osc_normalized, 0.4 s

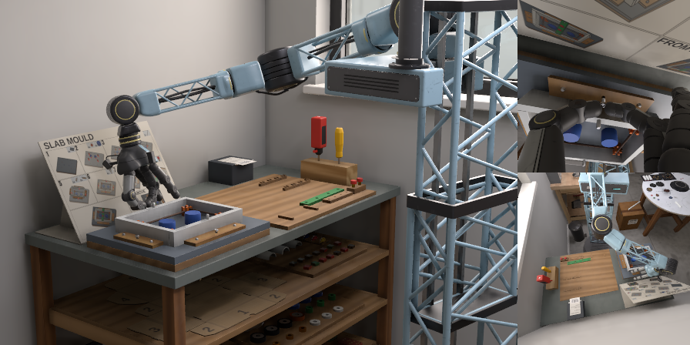R 662 440 934, -20 -10 -97, 41 -91 1, 3, tips 0 -15 158, 30 116 164, 0 11 160, -30 116 165. Base. Camera -1216 1608 1543, 75 -63 -23, -64 -76 -1

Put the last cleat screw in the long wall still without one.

[0.011, 0.010, -0.011, 0.000, 0.000, 0.000, 1.00, 0.000, 0.000, 0.000, 0.000, 0.000, 0.000, 0.000, 0.000, 0.000, 0.000, 0.000, 0.000, 0.000, 0.000, 0.000]
